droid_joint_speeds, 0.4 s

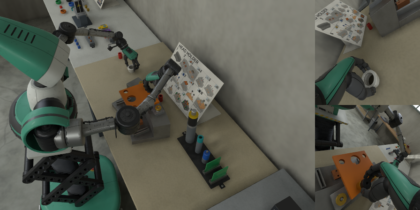R joints 94 7 -76 53 116 -95 -82, 513 49 224, 1 1 -100, -66 75 0, 26, tips 15 26 124, 24 67 125, 6 68 125, -10 40 63, -21 39 57. L joints 92 77 -111 67 141 -54 -83, 484 501 36, 0 0 -100, -65 76 0, 50, tips 16 -15 124, 25 -79 125, 6 -80 125, -10 -43 56, -22 -42 51. Torso joints 242. Base. Camera 277 -881 1168, 18 65 -74, 96 -28 -1

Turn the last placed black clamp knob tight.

[0.00, 0.39, -0.08, 0.64, -0.07, 0.58, 0.87, 0.88, -0.001, -0.011, 0.004, -0.001, 0.003, 0.000, 0.000, 0.000, 0.000, 0.000, 0.000, -0.010, -0.001, 0.003, -0.006, 0.01, 0.01, 0.00, 0.01, -0.01, 0.00, 0.01, 0.64, 0.000, 0.000, 0.000, 0.000, 0.000, 0.000, 0.000, 0.000, 0.000, 0.000, 0.000, 0.000, 0.000, 0.000, 0.000, -0.002, 0.000, 0.000, 0.000]
